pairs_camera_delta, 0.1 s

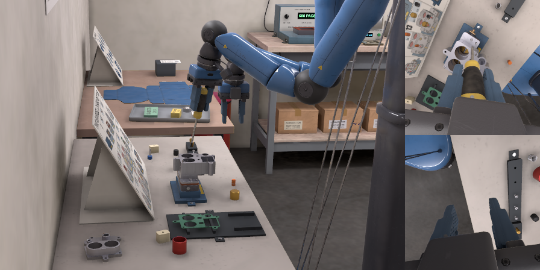R 99 -52 2093, -2 96 29, -99 2 -14, 46. L -9 -87 1909, -19 91 36, 88 0 48, 28. Base. Camera 746, 2 -95 -30

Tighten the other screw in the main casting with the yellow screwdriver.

R: position x=+0 y=+0 z=+0 rotation rx=+0.1 ry=+0.0 rz=-0.1 | L: position x=+16 y=+1 z=-12 rotation rx=+5.8 ry=-23.7 rz=-7.6 grip=-28 | base forward=+0 left=+0 turn_left=+0.0
